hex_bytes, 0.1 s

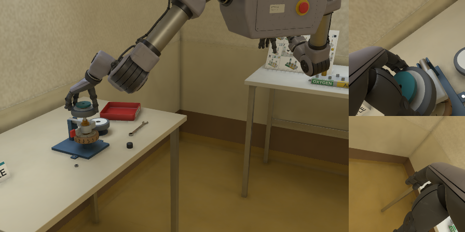R 450 412 1908, 0 100 0, -34 0 94, 96, tips 15 -12 123, 26 105 124, 5 106 125, -16 106 122, -40 102 103. L -354 554 1480, 0 100 0, 93 0 -38, 92, tips 15 5 125, 25 -101 125, 5 -103 125, -15 -97 122, -38 -95 107. Base. Camera 737, 0 37 93, 100 0 0

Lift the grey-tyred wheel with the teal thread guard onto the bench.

8008008008008008000008008008008008008008008008008008008008008008007CC7E579380080080030F800800800800800800800800800800800800800800800800800800
